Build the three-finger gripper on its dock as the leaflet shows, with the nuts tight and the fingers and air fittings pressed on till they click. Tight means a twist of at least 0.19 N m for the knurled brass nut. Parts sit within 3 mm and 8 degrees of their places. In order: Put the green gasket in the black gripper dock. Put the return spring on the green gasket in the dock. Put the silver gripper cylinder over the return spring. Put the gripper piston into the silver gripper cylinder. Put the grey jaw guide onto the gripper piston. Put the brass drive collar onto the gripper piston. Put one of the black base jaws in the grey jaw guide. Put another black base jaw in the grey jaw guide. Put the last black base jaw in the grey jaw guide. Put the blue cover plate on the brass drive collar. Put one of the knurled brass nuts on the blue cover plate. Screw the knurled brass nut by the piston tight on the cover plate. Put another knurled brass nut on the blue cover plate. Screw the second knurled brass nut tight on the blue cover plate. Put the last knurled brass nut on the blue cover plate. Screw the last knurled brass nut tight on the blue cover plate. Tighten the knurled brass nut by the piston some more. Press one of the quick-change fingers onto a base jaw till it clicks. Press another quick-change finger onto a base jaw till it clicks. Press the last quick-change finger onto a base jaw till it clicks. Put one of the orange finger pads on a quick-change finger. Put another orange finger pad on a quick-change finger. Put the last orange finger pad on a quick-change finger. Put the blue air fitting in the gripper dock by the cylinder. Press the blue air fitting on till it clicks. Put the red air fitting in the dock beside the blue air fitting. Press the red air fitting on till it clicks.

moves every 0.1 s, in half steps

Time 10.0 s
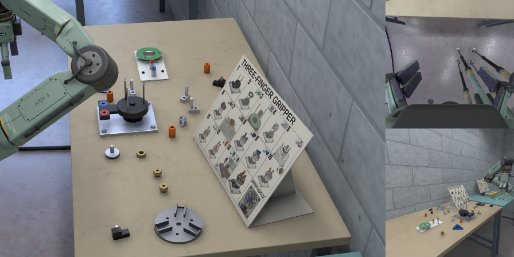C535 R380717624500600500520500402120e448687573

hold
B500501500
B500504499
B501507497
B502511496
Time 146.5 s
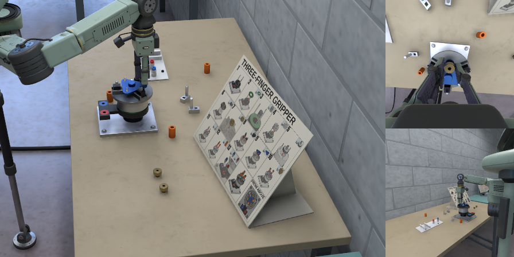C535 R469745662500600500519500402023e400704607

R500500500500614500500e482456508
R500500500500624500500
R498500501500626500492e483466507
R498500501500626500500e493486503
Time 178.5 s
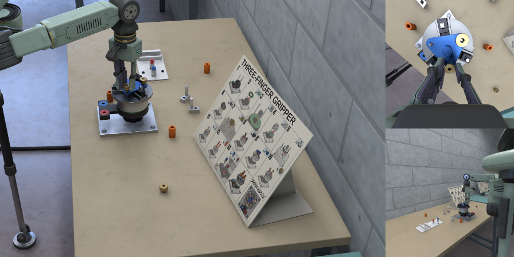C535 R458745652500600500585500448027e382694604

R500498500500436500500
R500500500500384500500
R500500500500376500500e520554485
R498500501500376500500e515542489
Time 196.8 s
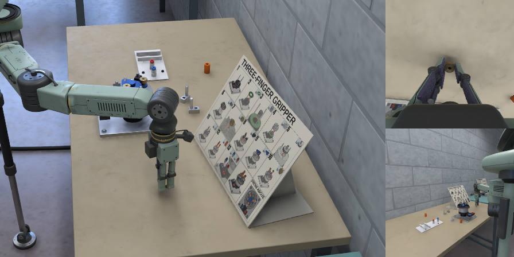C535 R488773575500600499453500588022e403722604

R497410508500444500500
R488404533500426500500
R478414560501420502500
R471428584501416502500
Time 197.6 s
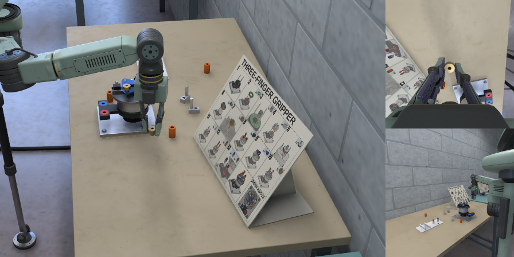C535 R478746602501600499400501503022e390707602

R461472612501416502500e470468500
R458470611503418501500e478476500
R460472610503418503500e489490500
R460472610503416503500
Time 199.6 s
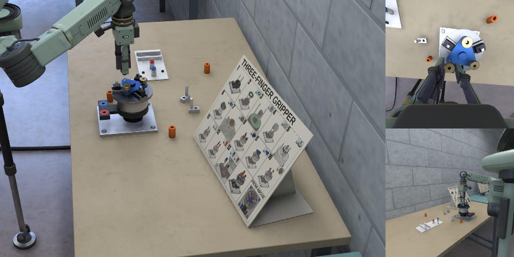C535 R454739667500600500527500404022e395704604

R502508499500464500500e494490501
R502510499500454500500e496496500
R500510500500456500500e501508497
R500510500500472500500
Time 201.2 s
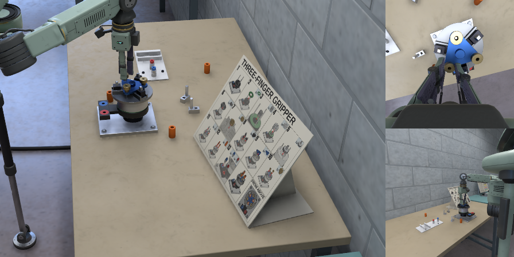C535 R455744667500600500475500403022e390696605

R499504503500626500500e492488501
R499504503500624500500e498496501
R499504503500624500500e501506497
R499504503500626500500e499502498
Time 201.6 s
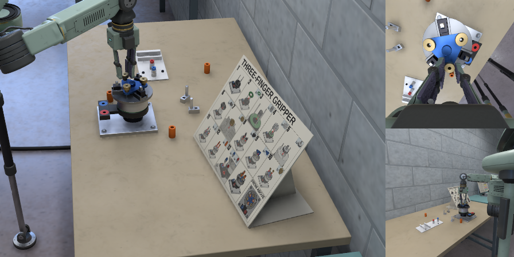C535 R454744667500600500410500457022e390695606

R499504503500622500500e499502498
R499504503500624500500e500498500
R499504503500624500500e500498500
R499504503502624499500e501506497
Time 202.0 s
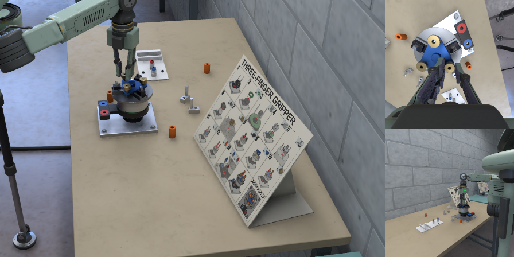C535 R454744667500600500409500541022e389694606

R501504502500624500500e500502500
R501504502500626500500e500500500
R501504502500624500500e504508498
R501504502500624500500e502502499
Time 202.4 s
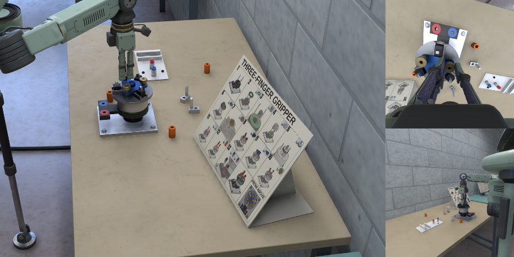C535 R454744667500600500472500596022e390695606

R501504502500626500500e499502498
R501504502500628500500e497498499
R501504502500626500500e500498500
R501504502500626500500e504506498
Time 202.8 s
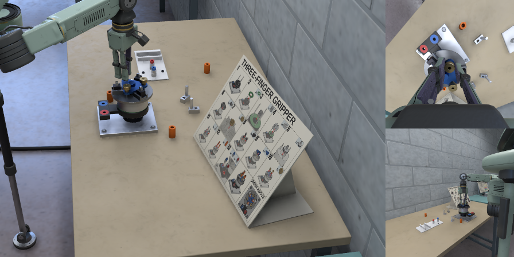C535 R454744667500600500556500583022e390694606

R501504502500626500500e500502500
R501504502500626500500e500500500
R501504502500626500500e504506498
R500504500500624500500e498496501
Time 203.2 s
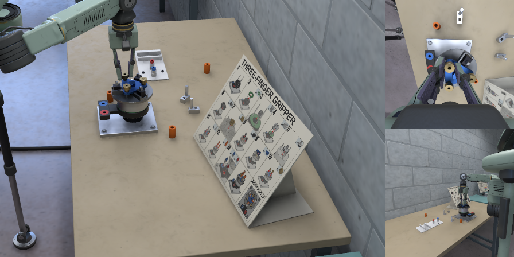C535 R455744667500600500599500510022e390695606

R500506500500606500510
R501506502500528500506
R501504502500440500500
R500500500500390500500e524556485
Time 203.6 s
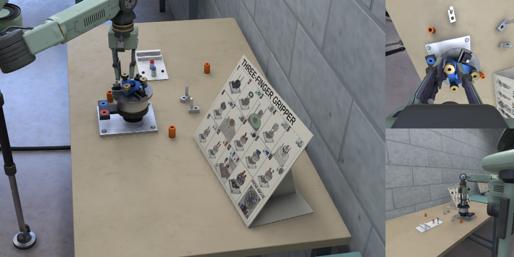C535 R455745667500600500600500509028e390695606

R500500500500380500500
R500500500500378500500e521542493
R500500500500376500500e512522497
R500500500500376500500e500498500
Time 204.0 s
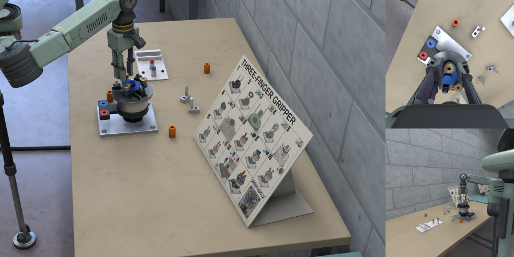C535 R455745667500600500558500581028e394704604

R500500500500378500500e500500500
R500500500500378500500e498496501
R500500500500378500500e500500500
R499500498500376500500e498496501
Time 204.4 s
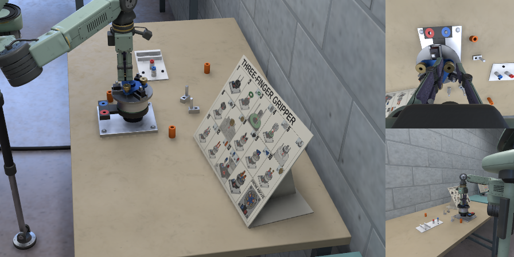C535 R455744668500600500476500597028e393703604

R498500501500374500500e498496501
R498500501500376500500e500502500
R500500500500380500500e498496501
R500500500500378500500e502504499
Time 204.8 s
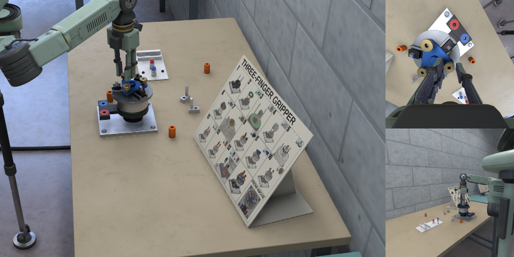C535 R454745667500600500410500544028e393703604

R499500498500376500500e497498499
R500502500500374500500e500500500
R499500498500376500500e500500500
R500500500500376500500e502506499
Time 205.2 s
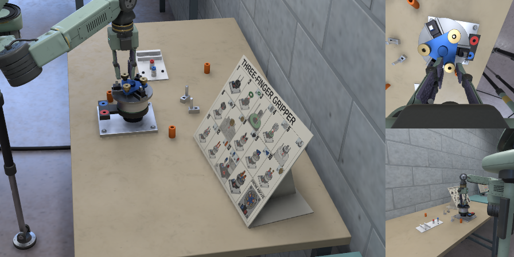C535 R454745667500600500409500459028e393703604

R500500500500376500500e502506499
R502500499500376500500e500498500
R502500499500378500500e502502499
R500500500500380500500e498496501
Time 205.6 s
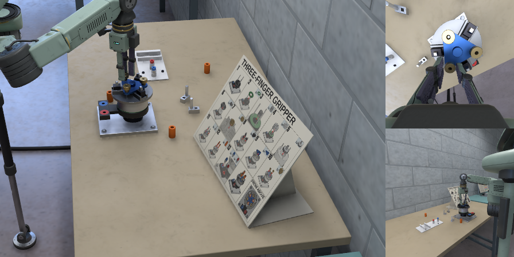C535 R454745667500600500473500404028e394704604

R500500500500376500500e506512499
R500500500500378500500e504506500
R500500500500392500487e504506500
R500500500500474500500
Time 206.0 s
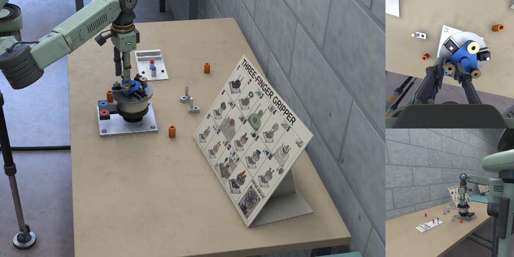C535 R454745667500600500548500412025e394705604

R500500500500564500500
R498500501500612500500e476446510
R498500501500622500500
R498500501500624500492e486468508
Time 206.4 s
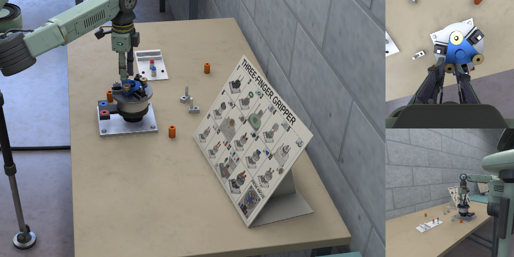C535 R455745667500600500475500403022e390696605

R498500501500626500500e493486505
R499500503500624500500e498496501
R499500503500624500500e504506498
R499500503500622500500e503500501
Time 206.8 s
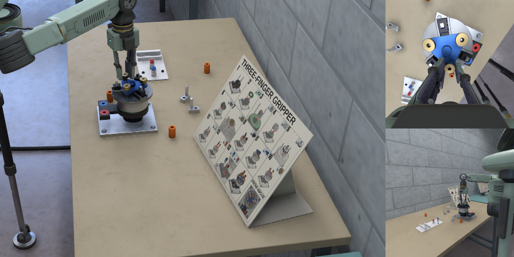C535 R454745667500600500409500458022e389695605

R499500503500624500500e500500500
R499500503500624500500e504508498
R499500503500624500500e499502498
R499500503502622499500e503502501
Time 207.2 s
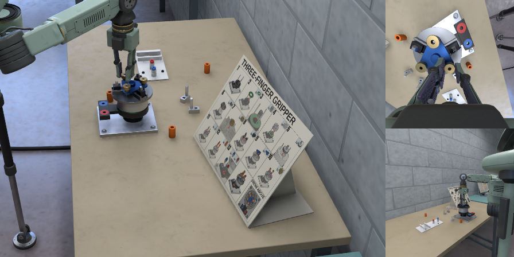C535 R454745667500600500409500542022e390695606

R499500503502622499500e498496501
R501500502500622500500e500498500
R501500502500622500500e504508498
R501500502500622500500e502504499
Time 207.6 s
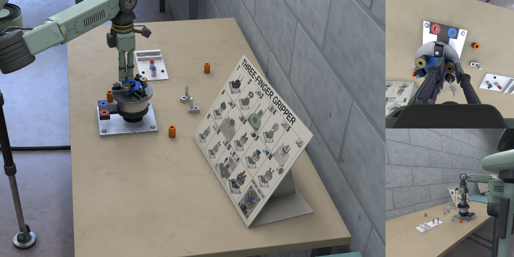C535 R454745667500600500474500597022e390695605

R501500502500624500500e500500500
R501500502499622498500e504506498
R501500502500624500500e500500500
R501500502500620500500e503500501
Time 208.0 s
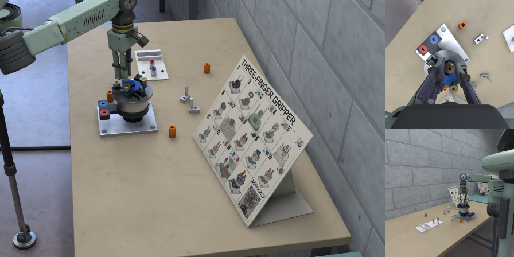C535 R454745667500600500557500582022e390695605

R501500502500622500500e498496501
R501500502500624500500e500498500
R501500502500624500500e504506498
R501502502500622500500e498496501
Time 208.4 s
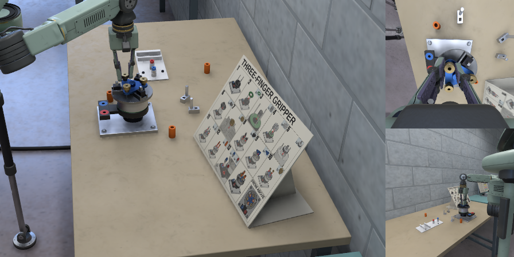C535 R455745667500600500600500509022e390695605

R501502502500616500500
R500502500500572500500
R501500502500532500500
hold
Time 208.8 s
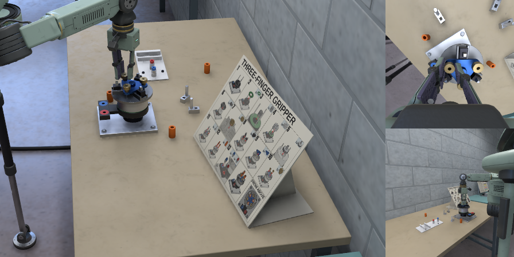C535 R455745667500600500594500465022e388691607

hold
R499500503500450500510
R499500503500402500506e521550482
R499500503500378500500
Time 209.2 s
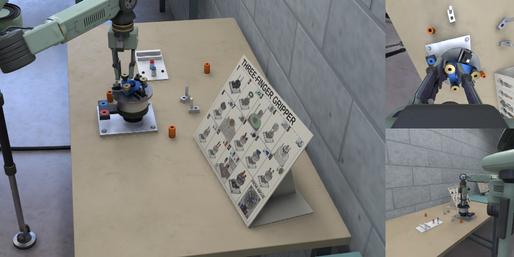C535 R454745668500600500600500507028e390695606

R500502500500376500500
R500502500500376500500e518542492
R500500500500380500500e509522496
R500500500500378500500e500500500
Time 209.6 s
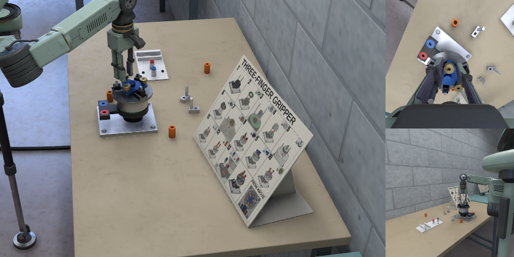C535 R454745668500600500559500581028e394704604

R500500500500380500500e500500500
R500500500500378500500e498496501
R502500499500380500500e504508500
R502502499498376501500e500500500
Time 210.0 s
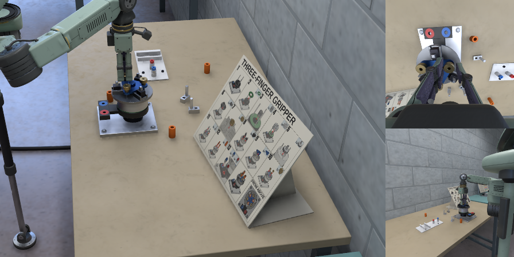C535 R454745667500600500477500597028e393703604

R500502500500380500500e502506499
R498500501500380500500e498496501
R498500501501378502500e498496501
R499500498500380500500e500502500
